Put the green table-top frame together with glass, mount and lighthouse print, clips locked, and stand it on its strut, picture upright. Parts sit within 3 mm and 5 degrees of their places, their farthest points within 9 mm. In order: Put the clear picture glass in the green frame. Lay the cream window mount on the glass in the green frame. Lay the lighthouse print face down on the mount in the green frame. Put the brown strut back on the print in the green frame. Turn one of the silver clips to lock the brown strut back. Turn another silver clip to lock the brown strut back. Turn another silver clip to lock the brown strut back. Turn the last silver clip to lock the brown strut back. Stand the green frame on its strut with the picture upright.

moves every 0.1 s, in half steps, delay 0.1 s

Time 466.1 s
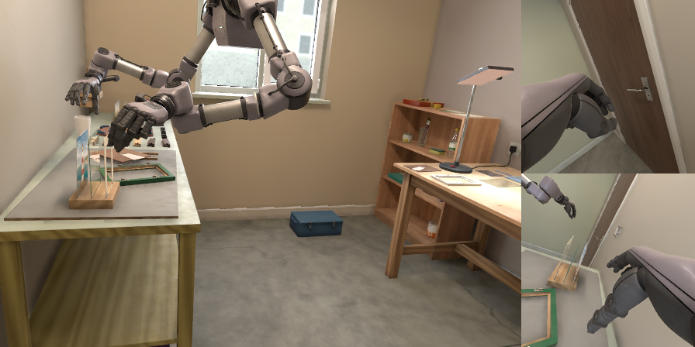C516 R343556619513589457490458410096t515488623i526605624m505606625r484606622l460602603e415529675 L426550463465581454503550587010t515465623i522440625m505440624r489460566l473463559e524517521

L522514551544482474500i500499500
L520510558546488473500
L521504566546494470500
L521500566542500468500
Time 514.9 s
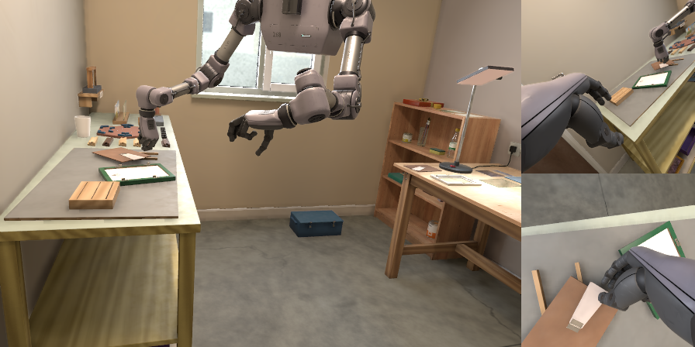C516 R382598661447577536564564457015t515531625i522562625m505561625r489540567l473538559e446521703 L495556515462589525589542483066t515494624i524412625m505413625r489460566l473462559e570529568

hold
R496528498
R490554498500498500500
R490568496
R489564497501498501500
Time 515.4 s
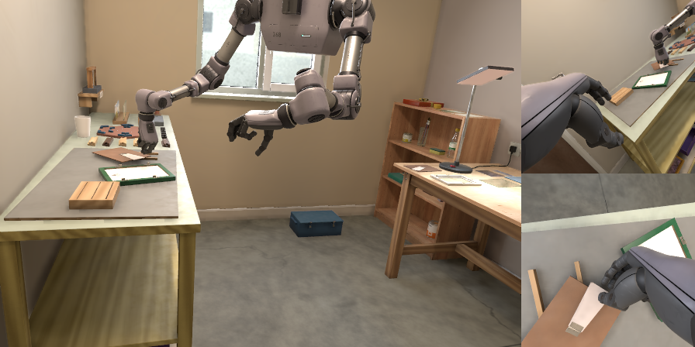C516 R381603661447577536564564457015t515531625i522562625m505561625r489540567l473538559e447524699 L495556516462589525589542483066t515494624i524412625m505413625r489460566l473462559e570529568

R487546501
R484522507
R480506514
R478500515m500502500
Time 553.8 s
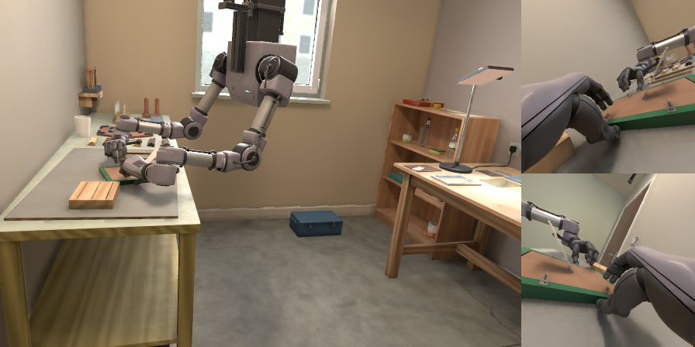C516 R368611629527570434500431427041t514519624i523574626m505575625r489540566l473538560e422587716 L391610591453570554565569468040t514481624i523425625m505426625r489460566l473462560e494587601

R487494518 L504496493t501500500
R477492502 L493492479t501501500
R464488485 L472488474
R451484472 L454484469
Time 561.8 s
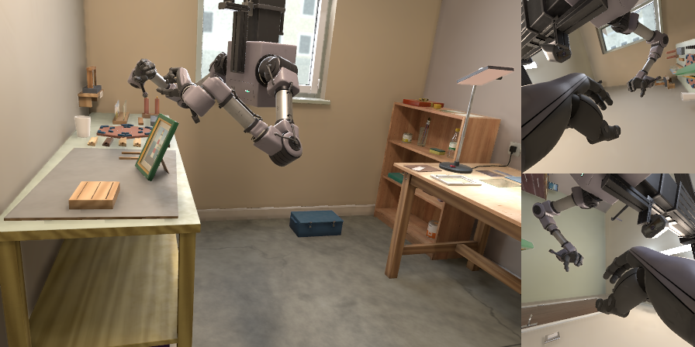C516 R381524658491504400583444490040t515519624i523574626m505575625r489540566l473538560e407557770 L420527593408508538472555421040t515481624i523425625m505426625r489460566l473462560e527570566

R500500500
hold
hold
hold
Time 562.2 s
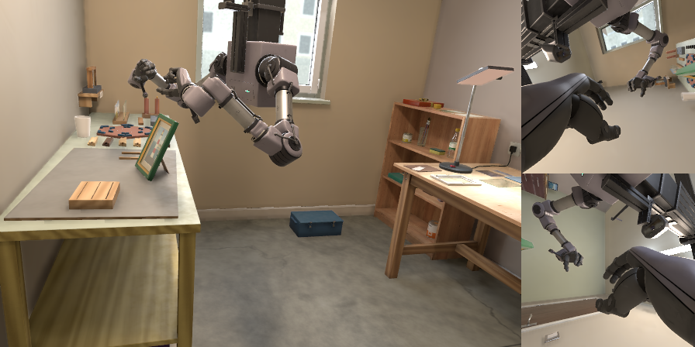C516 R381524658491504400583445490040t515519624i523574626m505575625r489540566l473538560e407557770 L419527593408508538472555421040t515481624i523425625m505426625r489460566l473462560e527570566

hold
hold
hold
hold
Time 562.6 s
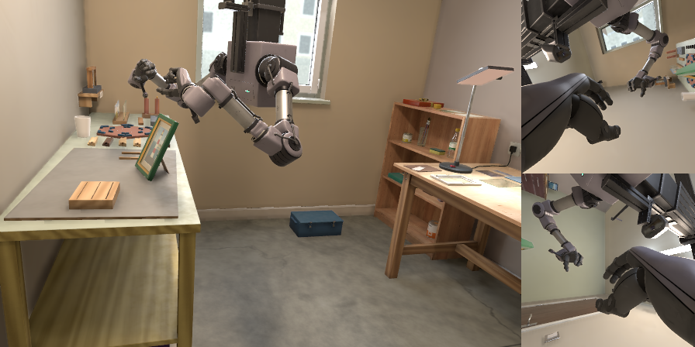C516 R381524658491504400583445490040t515519624i523574626m505575625r489540566l473538560e407557770 L419527593408508538472555421040t515481624i523425625m505426625r489460566l473462560e527570566

done
